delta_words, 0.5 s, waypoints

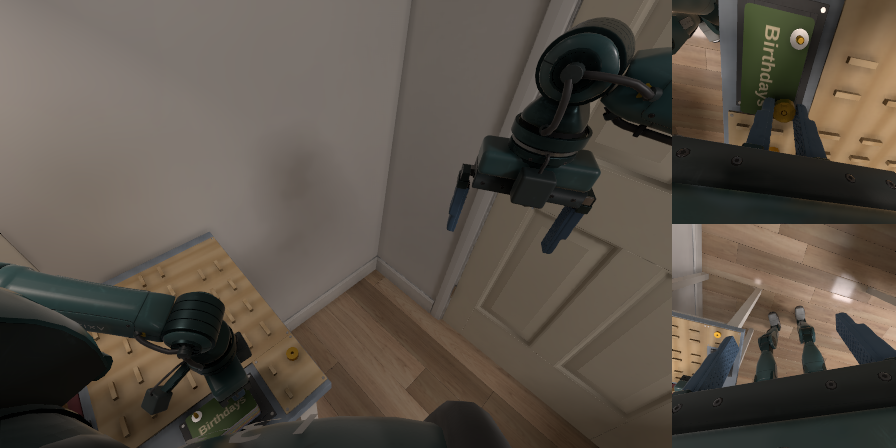R 219 292 299, 0 100 0, 94 0 -34, 110. L -176 566 203, 1 100 0, -62 0 79, 23. Base. Head 20 43. Camera 628, 0 68 73, 100 0 0

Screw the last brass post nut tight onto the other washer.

R right 0 L up 1 near 1 tipaway 0 open 11 B500500500 E499500
